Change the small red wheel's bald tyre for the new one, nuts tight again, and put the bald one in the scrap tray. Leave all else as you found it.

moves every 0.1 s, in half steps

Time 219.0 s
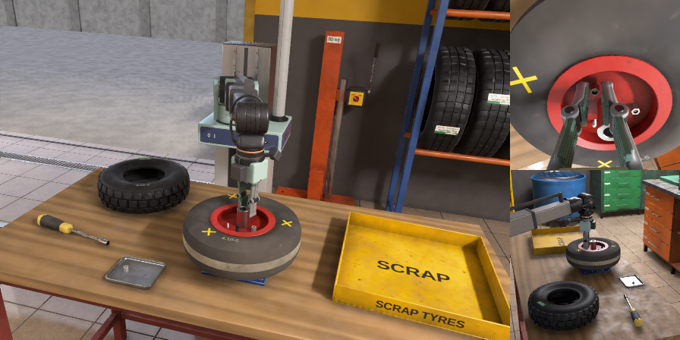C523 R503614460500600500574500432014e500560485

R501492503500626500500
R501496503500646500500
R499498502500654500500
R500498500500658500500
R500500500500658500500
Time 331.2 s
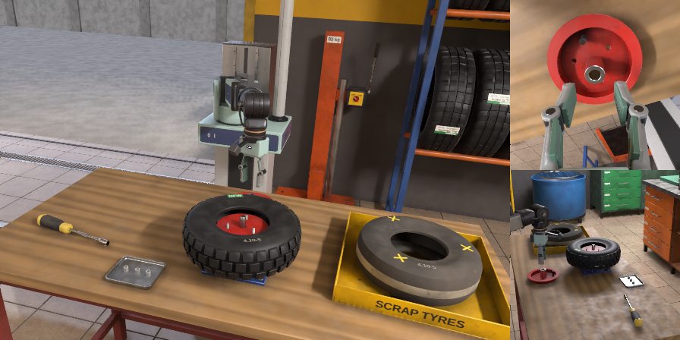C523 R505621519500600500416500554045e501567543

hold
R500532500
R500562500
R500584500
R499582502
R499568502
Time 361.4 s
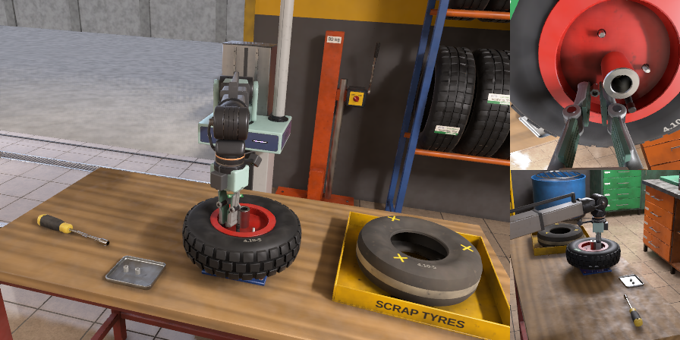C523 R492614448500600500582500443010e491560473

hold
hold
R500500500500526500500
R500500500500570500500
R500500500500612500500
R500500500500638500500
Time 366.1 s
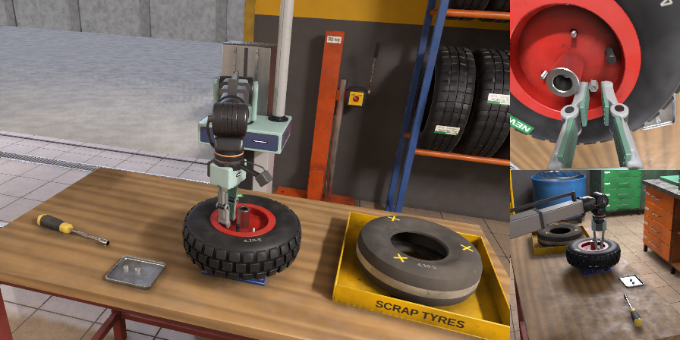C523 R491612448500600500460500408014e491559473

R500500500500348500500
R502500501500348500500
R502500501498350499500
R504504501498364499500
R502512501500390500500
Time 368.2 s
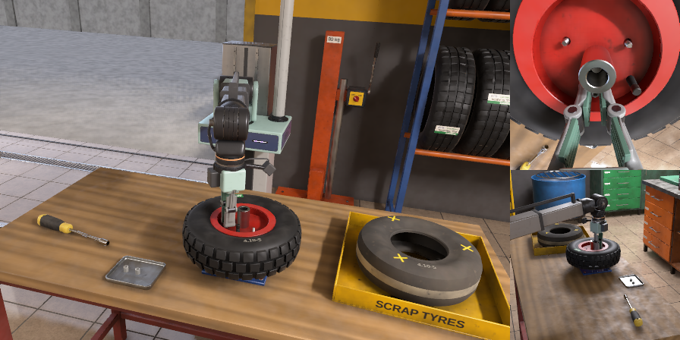C523 R492615448500600500527500404009e491561474

R500500500500650500500
R500500500500650500500
R500500500500652500500
R500500500500652500500
R500500500500652500500
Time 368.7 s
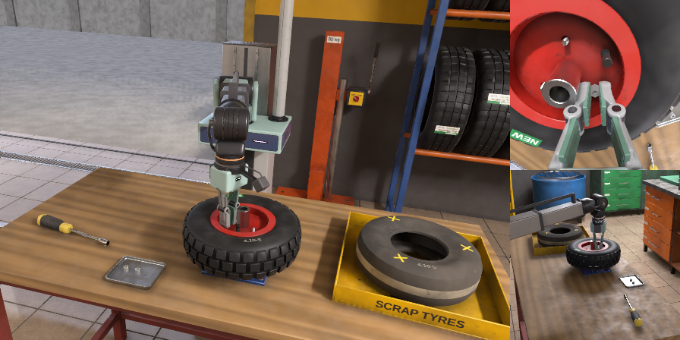C523 R492615448500600500430500428009e491561473

R500500500500652500500
R500500500500650500500
R500500500500650500500
R500500500504652501500
R500500500502652501500
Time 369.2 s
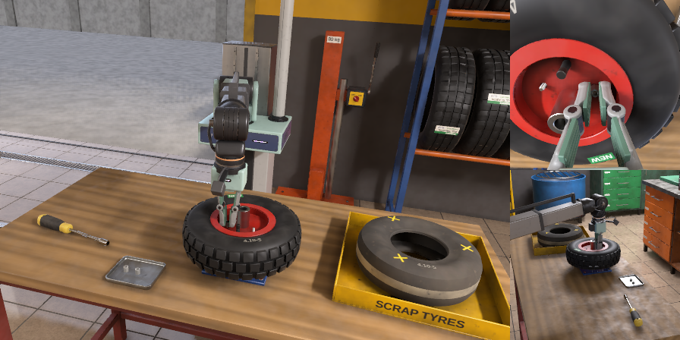C523 R492615448500600500403500524009e491561473

R500500500500652500500
R500500500500652500500
R500500500500652500500
R500500500500650500500
R500500500500642500510
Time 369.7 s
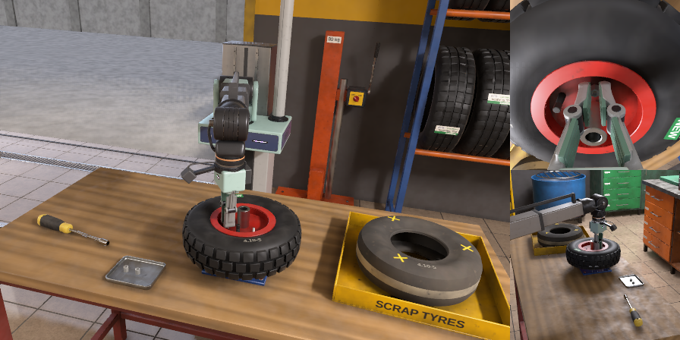C523 R492615448500600500473500596009e491561473

R500500500500604500505
R500500500500560500500
hold
R500498500500502500500
R500492500500474500500
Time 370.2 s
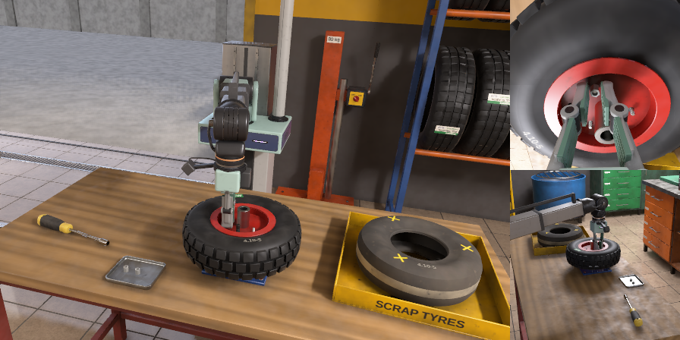C523 R492615448500600500507500600014e491561473

R498484499500444500500
R498486499500406500500
R496490499500378500500
R498498499500360500500
R498500499500352500500
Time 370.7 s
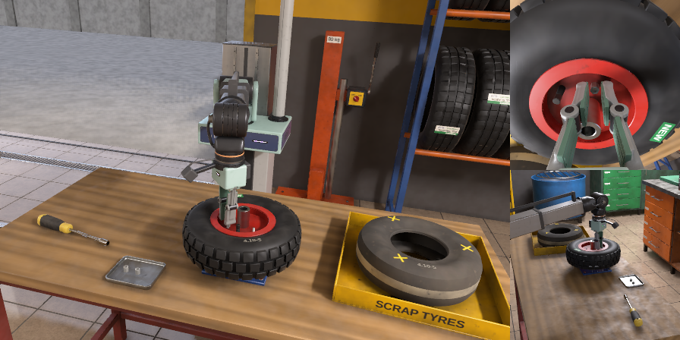C523 R491613448500600500449500586014e491559473

R500500500500350500500
R500500500500350500500
R500500500500350500500
R500500500500350500500
R500500500500348500500
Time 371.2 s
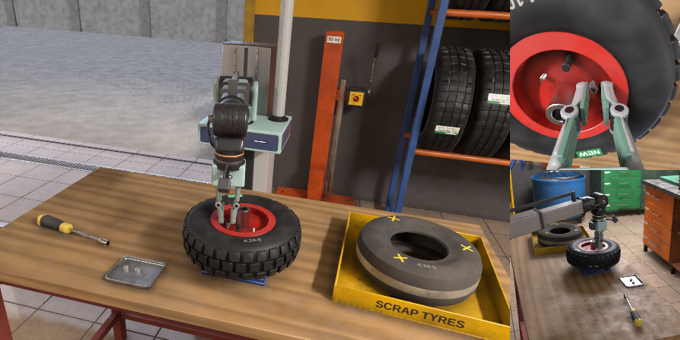C523 R491613448500600500401500489014e491559473

R500500500500348500500
R500500500500348500500
R500500500500350500500
R500500500500350500500
R500500500500350500500
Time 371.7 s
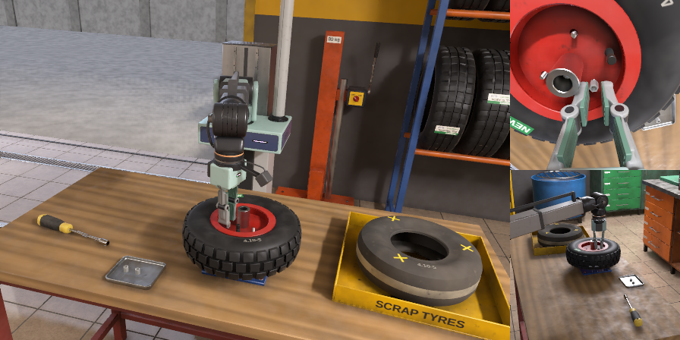C523 R491613448500600500460500408014e491559473

R500500500500348500500
R500500500500348500500
R502500501500348500500
R502502501500354500500
R504508501500376500500
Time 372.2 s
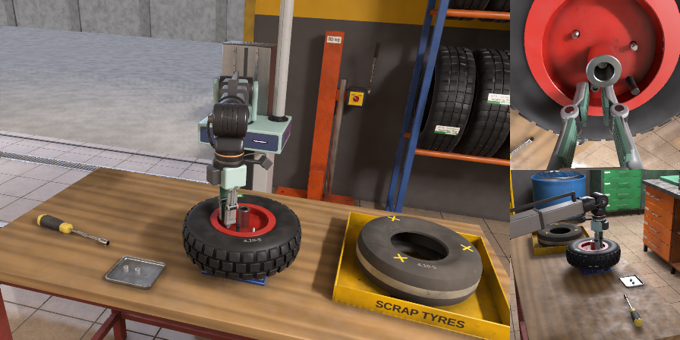C523 R492613448500600500559500419014e491559473

R502516501500406500500
R502514501500442500500
hold
hold
hold
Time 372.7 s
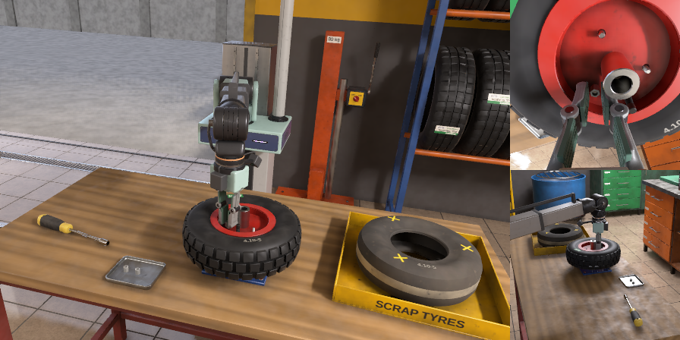C523 R492615448500600500582500443014e491561473

hold
hold
R500500500500500500486
hold
hold
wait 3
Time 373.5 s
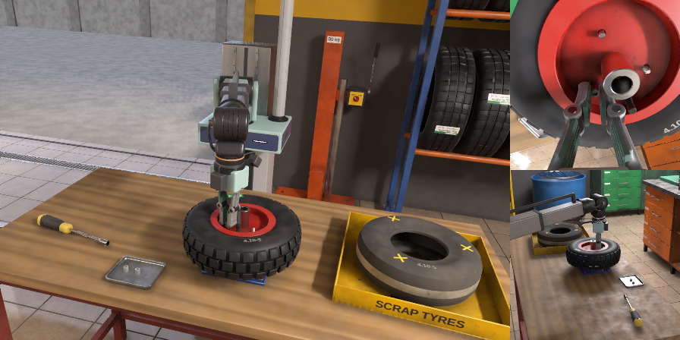C523 R492615448500600500582500443009e491561473

R500500500500526500500
R500500500500570500500
R500500500500612500500
R500500500500638500500
R500500500500646500500
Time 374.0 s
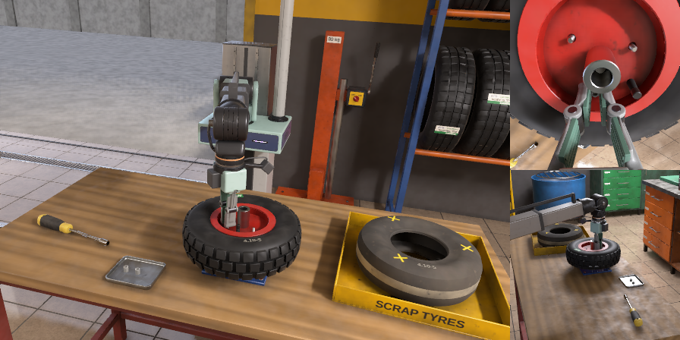C523 R492615448500600500546500411009e491561473

R500500500500650500500
R500500500500650500500
R500500500500652500500
R500500500500650500500
R500500500500650500500
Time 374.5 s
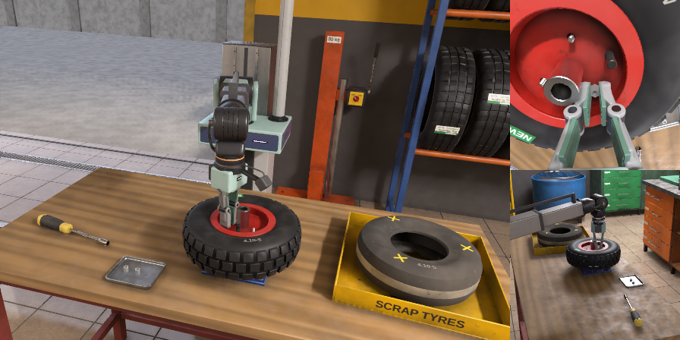C523 R492615448500600500438500421009e491561473

R500500500500650500500
R500500500500652500500
R500500500500652500500
R500500500502652501500
R500500500503652503500
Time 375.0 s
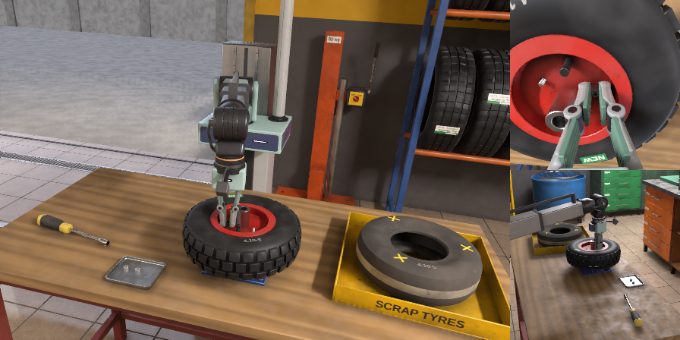C523 R492615448500600500401500514009e491561473

R500500500502652501500
R500500500500652500500
R500500500500650500500
R500500500500650500500
R500500500500650500500
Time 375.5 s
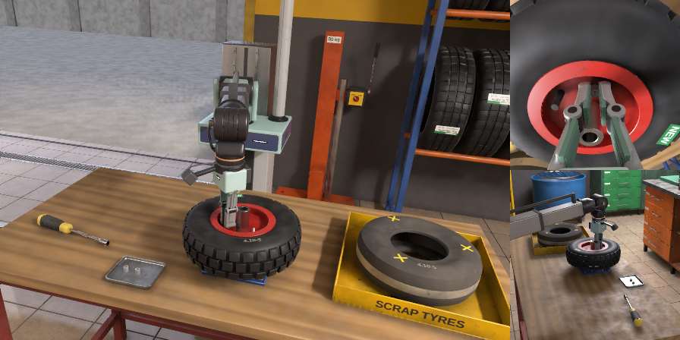C523 R492615448500600500463500593009e491561473

R500500500500626500510
R500500500500582500505
hold
hold
hold
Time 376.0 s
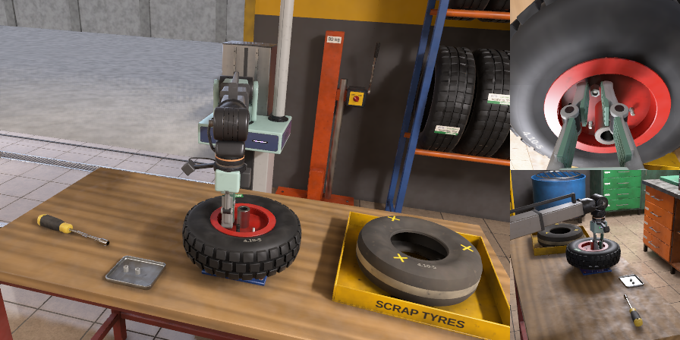C523 R492615448500600500508500600014e491561473

hold
R500496500500486500500
R500488500500460500500
R498484499500424500500
R496488499500390500500
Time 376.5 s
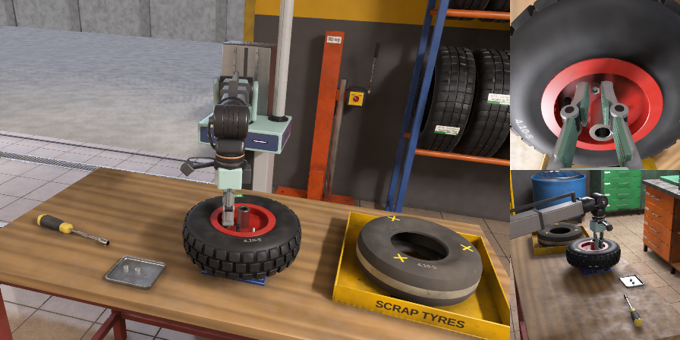C523 R492613448500600500483500599014e491560473

R496494499500368500500
R498500499500356500500
R500500500500352500500
R500500500500350500500
R500500500500350500500
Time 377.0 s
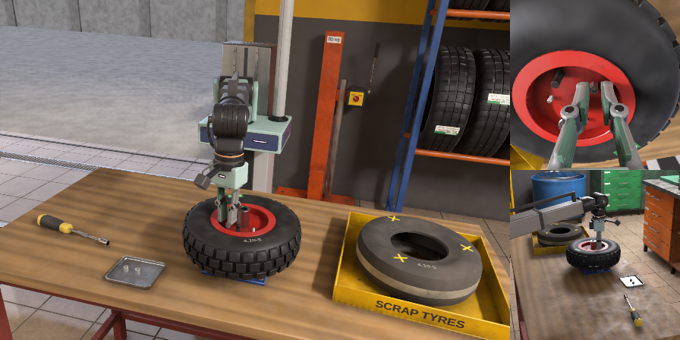C523 R491613448500600500413500549014e491559473

R500500500500348500500
R500500500500348500500
R500500500500348500500
R500500500500350500500
R500500500500350500500
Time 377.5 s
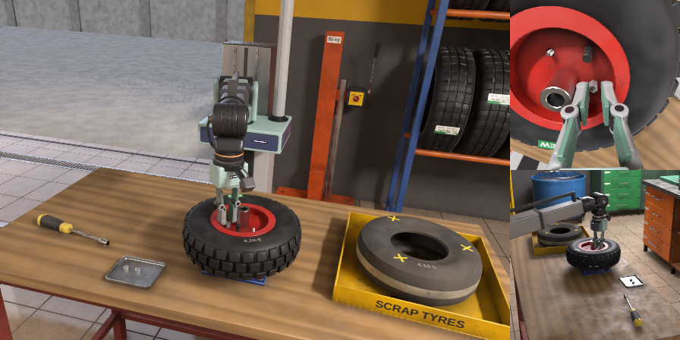C523 R491613448500600500420500440014e491559473

R500500500500350500500
R500500500500348500500
R500500500500348500500
R500500500500348500500
R502500501500350500500
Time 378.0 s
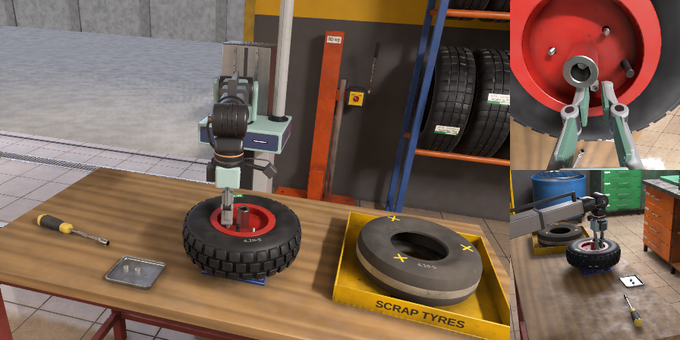C523 R491613448500600500512500401014e490559473

R502500501500350500500
R504506501500364500500
R502512501500390500500
R502516501500424500500
R502512501500458500500
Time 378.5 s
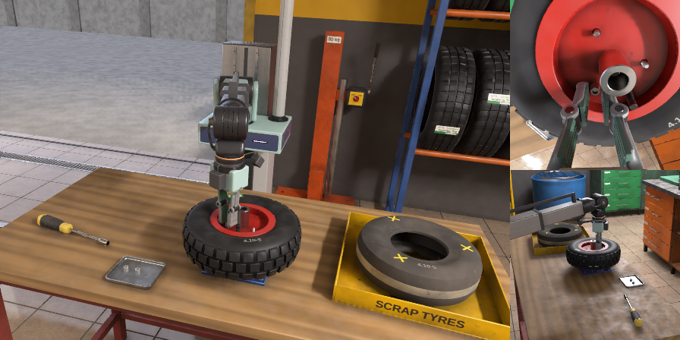C523 R492614448500600500579500439014e491560473

hold
R500502500
hold
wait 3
R500500500500500500486
hold
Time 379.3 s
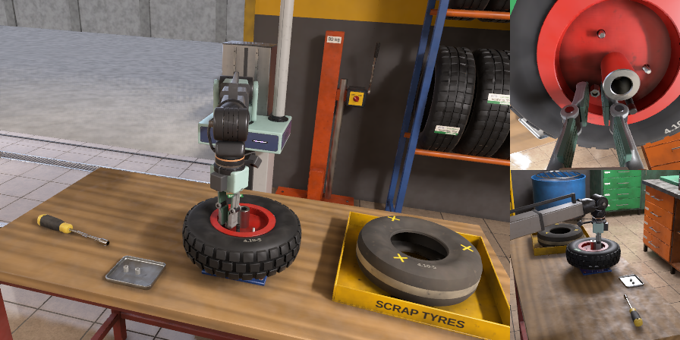C523 R492615448500600500582500443011e491561473

hold
hold
hold
hold
R500500500500526500500
R500500500500570500500
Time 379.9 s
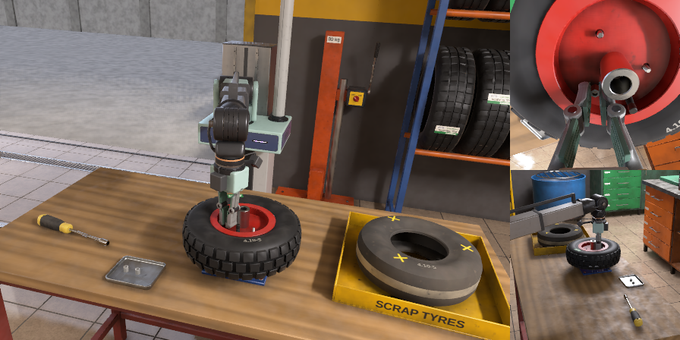C523 R492615448500600500581500441009e491561473

R500500500500612500500
R500500500500636500500
R500500500500646500500
R500500500500650500500
R500500500500650500500
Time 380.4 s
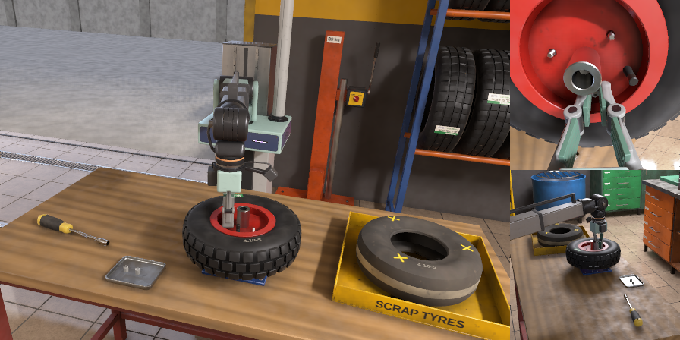C523 R492615448500600500496500400009e491561473

R500500500500650500500
R500500500500650500500
R500500500500652500500
R500500500500652500500
R500500500500652500500
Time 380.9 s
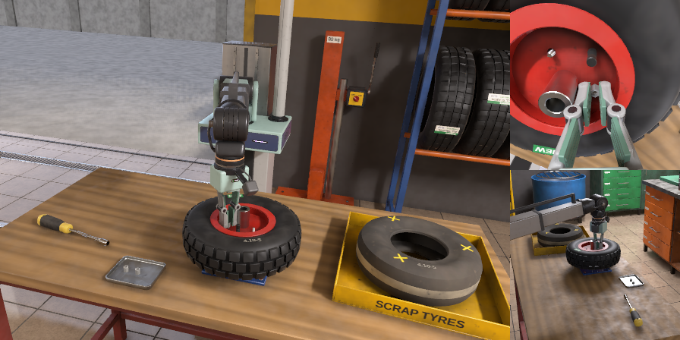C523 R492615448500600500417500445009e491561473

R500500500500650500500
R500500500502652501500
R500500500503652503500
R500500500502652501500
R500500500500652500500
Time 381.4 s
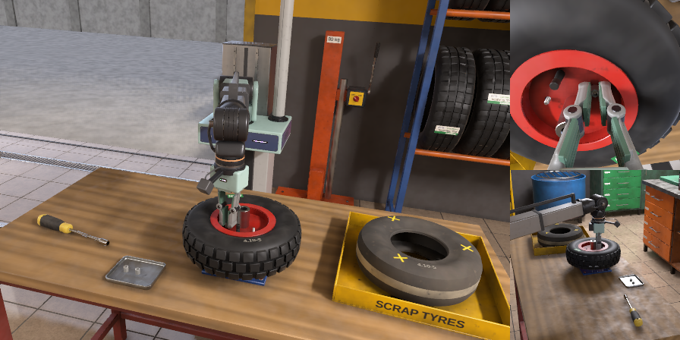C523 R492615448500600500415500553009e491561473

R500500500500652500500
R500500500500650500500
R500500500500650500500
R500500500500626500510
R500500500500582500505
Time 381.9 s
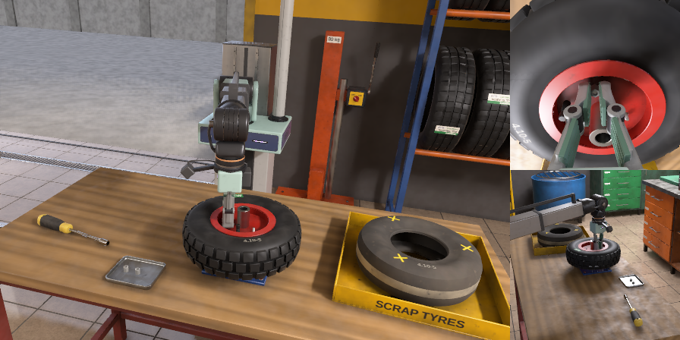C523 R492615448500600500498500600011e491561473

hold
hold
hold
hold
R500494500500486500500
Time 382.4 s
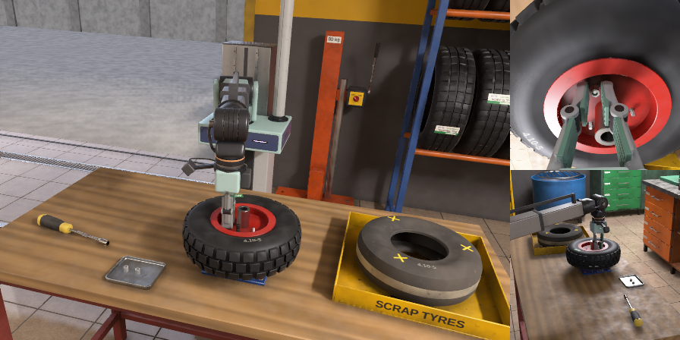C523 R492615448500600500508500600014e491561473

R498486499500460500500
R498484499500426500500
R496488499500396500500
R498496499500376500500
R498498499500366500500
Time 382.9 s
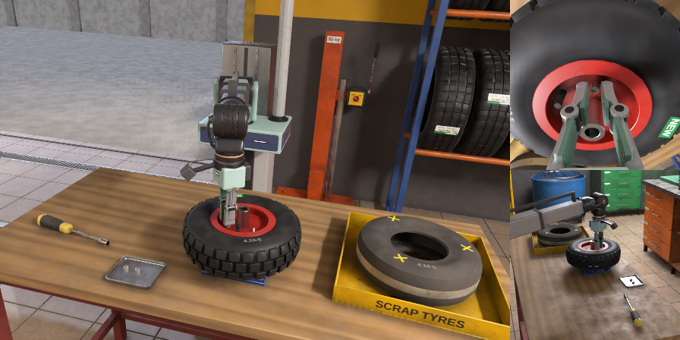C523 R491613448500600500459500591014e491559473

R500500500500362500500
R500500500500360500500
R500500500500360500500
R500500500500360500500
R500500500500360500500
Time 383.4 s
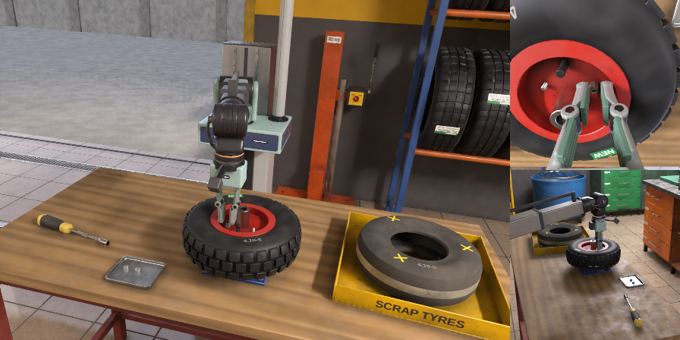C523 R491613448500600500400500509014e491559473

R500500500500360500500
R500500500500360500500
R500500500500360500500
R502500501500360500500
R502500501500360500500
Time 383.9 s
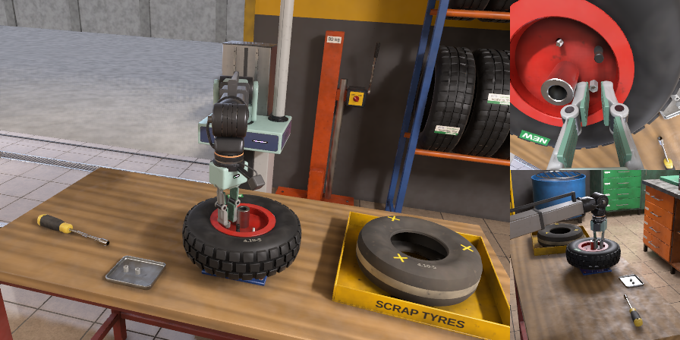C523 R491613448500600500436500423014e490559473

R504506501500372500500
R504516501500394500500
R502520501500426500500
hold
hold
